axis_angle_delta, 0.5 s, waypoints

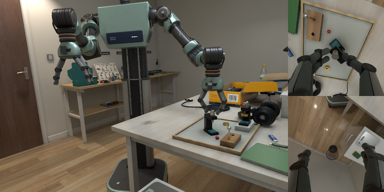R 615 -85 1037, 0 0 -100, 0 100 0, 126, tips 0 -75 146, 12 74 147, -12 74 147. L 455 467 869, 0 0 -100, -33 -94 0, 32, tips 0 25 145, 12 -24 147, -12 -24 147. Base. Camera 1317 338 1108, -96 -19 -19, -18 98 -6

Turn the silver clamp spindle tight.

right position: 0.0 0.0 0.0; rotation: 0.69 -0.72 0.00 0.1
left position: 0.3 0.0 0.0; rotation: 0.00 0.00 1.00 65.7; gripper: 2.3; thumb: 0.0 -0.4 0.1; index: 0.0 0.5 0.0; middle: 0.0 0.4 0.0
base: 0.0 0.0 0.0
